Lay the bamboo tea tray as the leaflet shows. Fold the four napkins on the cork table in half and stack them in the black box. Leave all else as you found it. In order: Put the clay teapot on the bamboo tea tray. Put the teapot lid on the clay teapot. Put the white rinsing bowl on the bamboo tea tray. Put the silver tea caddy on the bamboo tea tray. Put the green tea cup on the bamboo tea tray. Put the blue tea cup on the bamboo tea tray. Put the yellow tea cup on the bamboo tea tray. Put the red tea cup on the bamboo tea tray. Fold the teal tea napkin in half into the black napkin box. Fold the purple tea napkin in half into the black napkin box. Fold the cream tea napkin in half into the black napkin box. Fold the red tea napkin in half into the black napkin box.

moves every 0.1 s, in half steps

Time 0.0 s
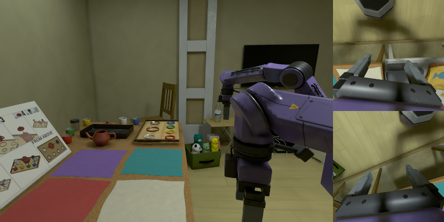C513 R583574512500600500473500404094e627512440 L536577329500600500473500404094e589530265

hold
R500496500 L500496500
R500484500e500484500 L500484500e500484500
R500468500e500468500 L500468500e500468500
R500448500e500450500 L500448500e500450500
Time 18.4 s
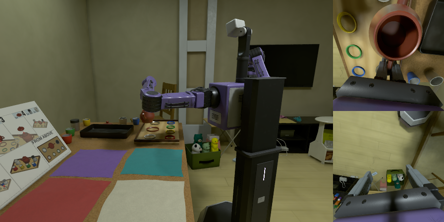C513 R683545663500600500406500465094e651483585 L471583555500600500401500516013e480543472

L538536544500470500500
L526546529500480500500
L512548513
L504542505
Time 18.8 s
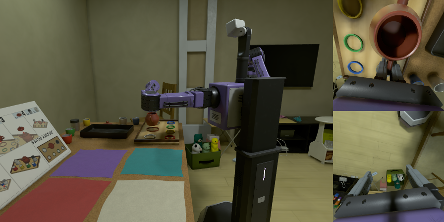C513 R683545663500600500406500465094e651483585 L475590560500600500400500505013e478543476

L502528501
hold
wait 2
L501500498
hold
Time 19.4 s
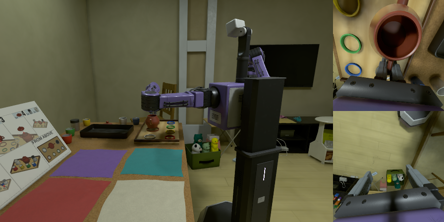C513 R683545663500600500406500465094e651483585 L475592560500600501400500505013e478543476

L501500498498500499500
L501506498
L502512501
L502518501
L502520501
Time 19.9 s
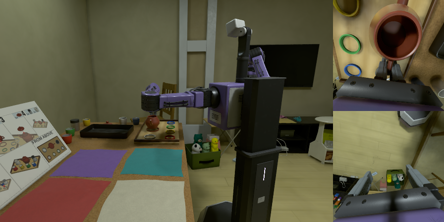C513 R683545663500600500406500465094e651483585 L475594560500600500400500505013e478543476

L503520499
L501518498497500501500
L501514498
L500512500
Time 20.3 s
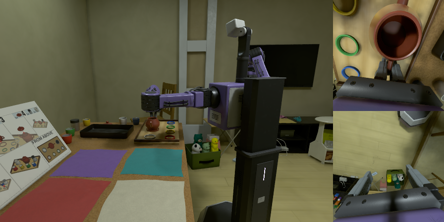C513 R683545663500600500406500465094e651483585 L475597560500600500400500505013e478544476

hold
hold
hold
hold
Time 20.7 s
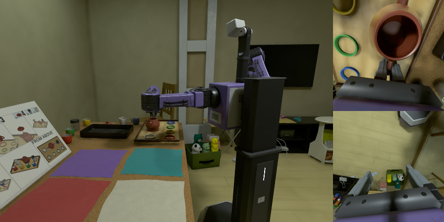C513 R683545663500600500406500465094e651483585 L475598560500600499400500505013e478544477

L501502498501500498521
hold
hold
L500500500
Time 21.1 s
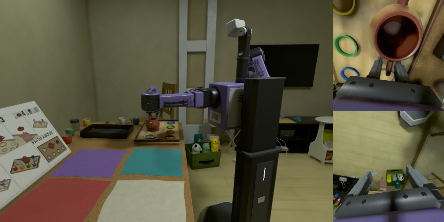C513 R683545663500600500406500465094e651483585 L475598560501600499400501505034e478544476

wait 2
L500488500
L500474500
L500450500499500502500
L500430500
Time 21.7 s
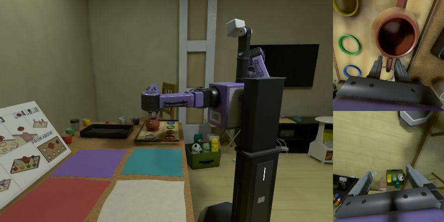C513 R683545663500600500406500465094e651483585 L475594560500600499400500505034e478544476

L498412504499502502500
L494406504499506502503
L482414509498516504500
L469430513495528504500
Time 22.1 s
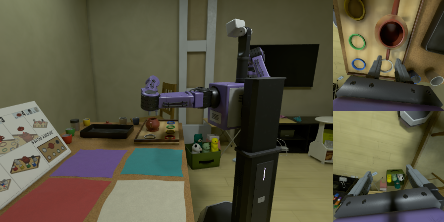C513 R683545663500600500406500465094e651483585 L474580561499600499400499509037e477543478

L457452518494538504500
L449470521491544504500
L444482521491546504500
L443486523493548505500
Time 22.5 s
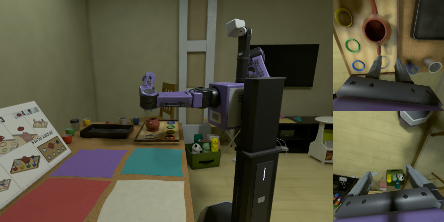C513 R683545663500600500406500465094e651483585 L466575564496600495405498531037e475542485

L442490522493548505500
L442490522493548505500
L442492522493546505500
L442492522493546505500
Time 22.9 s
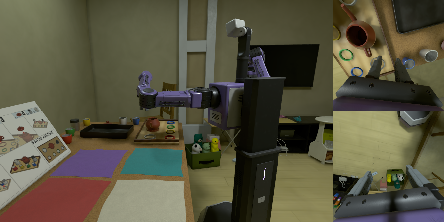C513 R683545663500600500406500465094e651483585 L457574567493599493416498554037e474542490

L440494521494546508500
L440496521494548508503
L436498519493548510500
L435500521493548510500
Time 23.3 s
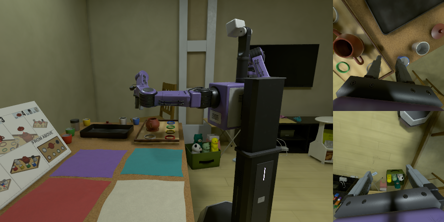C513 R683545663500600500406500465094e651483585 L448573570487599492432497573040e473542495

L434504520495546511500
L431506521496546512500
L430508518496546512500e496512521
L427508519495548513500
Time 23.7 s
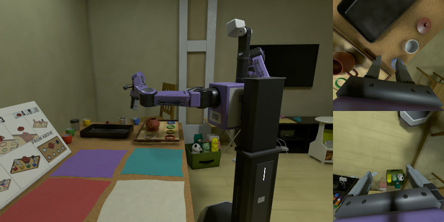C513 R683545663500600500406500465094e651483585 L437574573480598493452497588040e473542499

L426510518497548514500
L426512518496546516500
L424514517498546517500
L424514517498546517500
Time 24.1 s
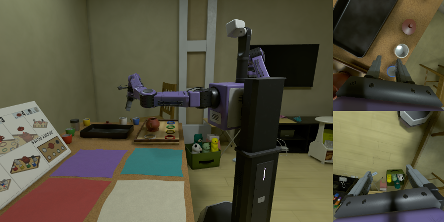C513 R683545663500600500406500465094e651484585 L426576576472596497475496597040e472544502

L421516518500546518500
L421518518500546518500
L421520518500546518500
L421520518500546518500
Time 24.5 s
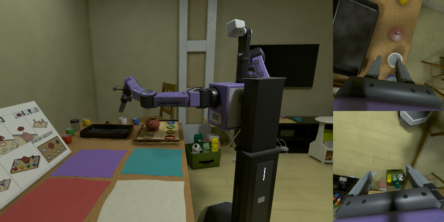C513 R683545663500600500406500465094e651484585 L414579579464593504500496600040e472545504

L421518518502546519500
Re500498500 L419518517501546521500e500514509
L421520518501546521500
L424520517500544518500
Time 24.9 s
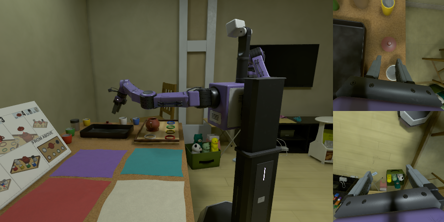C513 R683545663500600500406500465094e651483585 L402582582457590513524497597040e473546506

L429518515500542518500
L437516513501536516500
L452512511501528512500
L464508509502520510500
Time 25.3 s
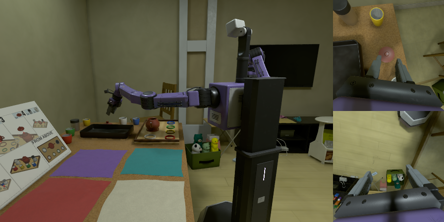C513 R683545663500600500406500465094e651483585 L393585584455586521542500591040e473548509

L479504505502512505500
hold
hold
hold
hold
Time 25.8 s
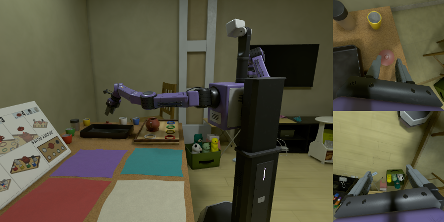C513 R683545663500600500406500465094e651483585 L391585584454586524545500589040e473548510

L495510502500500500497
L489520503500500500495
L481536506
L474548507
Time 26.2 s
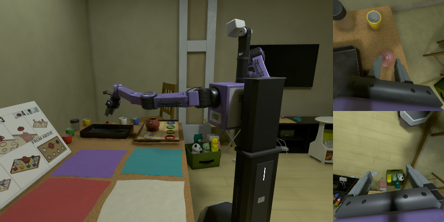C513 R683545663500600500406500465094e651483585 L390587584454586524545500589035e473548511

L471554508
L474554507500500500496
L481548506
L487540503
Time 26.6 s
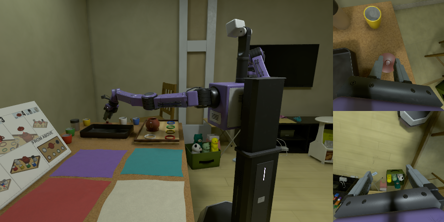C513 R683545663500600500406500465094e651483585 L386595586454586523546500589031e474550517

L492532503
L495526502
L496518503
hold
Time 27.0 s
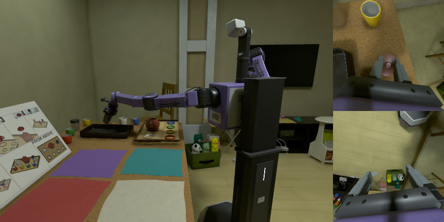C513 R683545663500600500406500465094e651483585 L385600586454586524545500589031e475552519

hold
hold
hold
L500500500500500500495
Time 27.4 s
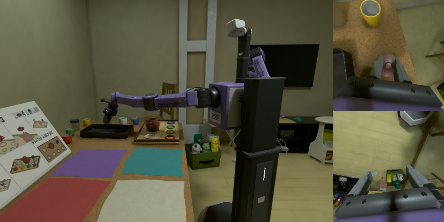C513 R683545663500600500406500465094e651483585 L384601586454586523545500589031e475552520

hold
L500500500500500500495
hold
L500500500500500500495
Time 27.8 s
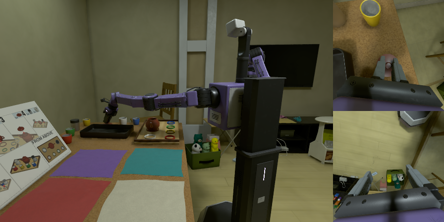C513 R683545663500600500406500465094e651483585 L384601586454586524545500589017e475552520

hold
L500500500500500500495
hold
L500500500500500500495
L500500500500500500504
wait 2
L503488499
L505476498
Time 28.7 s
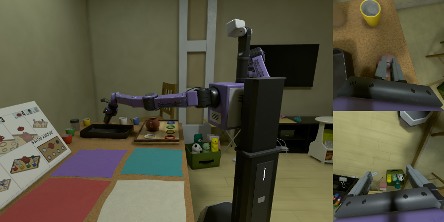C513 R683545663500600500406500465094e651483585 L384601586454586523545500589016e475552520

L509456496e494492481
L514440494e492488476
L518426491e493486470
L523420489500504500500
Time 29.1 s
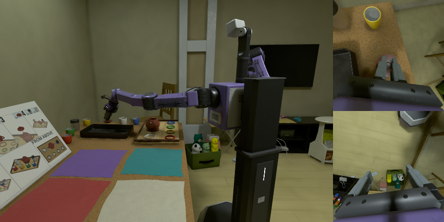C513 R683545663500600500406500465094e651483585 L386593586454586523546500589016e474550516

L535420480500510500500
L550422472500520500500
L567430460500530500500
L583440453500538500500
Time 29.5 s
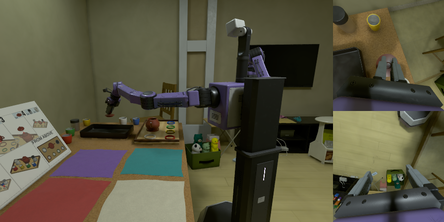C513 R683545663500600500406500465094e651483585 L392581582455585527552500585016e473547505

L593450446499544497500
L599458443499546497500
L601464444499548497500
L600468446499548497500
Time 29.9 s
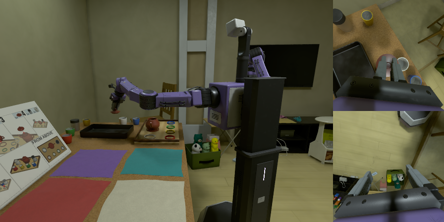C513 R683545663500600500406500465094e651483585 L406574574462585536570501571016e474543486

L598474449499548497500
L595478450499546497500
L593484454499546497500
L593486455501546498500
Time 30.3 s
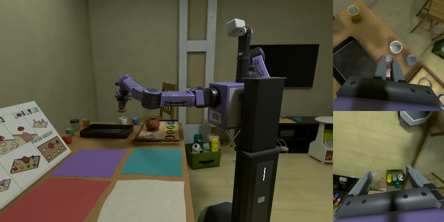C513 R683545663500600500406500465094e651483585 L421570566472586544585501552016e480540472

L590490456501546498500e539484432
L589494458501544498500e542482436
L588498460499544497500e542486440
L587500462499544497500e538500448
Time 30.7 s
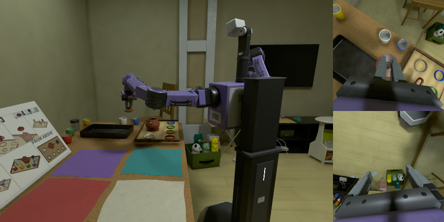C513 R683545662500600500406500465094e651483585 L434568560483585549595500532016e486537462

L586502463498544499500e529538456
Re500498500 L584502464501544498500e524572467
L578504466501540498500e517594480
L571504471501538498500e515596488
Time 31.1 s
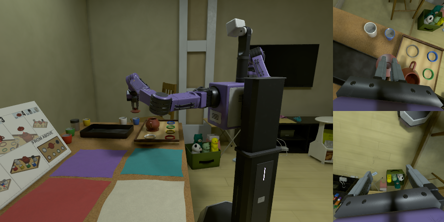C513 R683545663500600500406500465094e651483585 L447569554495586551600500510016e490545456

L557504477500530500500e511576497
L541502485500522500500e505550503
L524502492498514499500e504532500
L513500496e502516501
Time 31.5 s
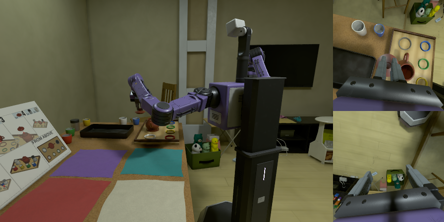C513 R683545663500600500406500465094e651483585 L454569551502586552600500497016e492554455

hold
hold
hold
hold
L510500498
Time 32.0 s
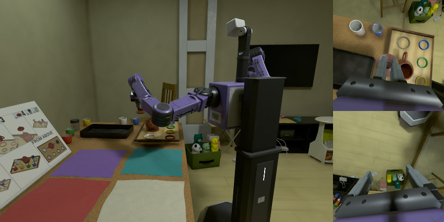C513 R683545663500600500406500465094e651483585 L455569550503586551600500495016e492555455

L523502494
L546504490
L564504485
L576506483
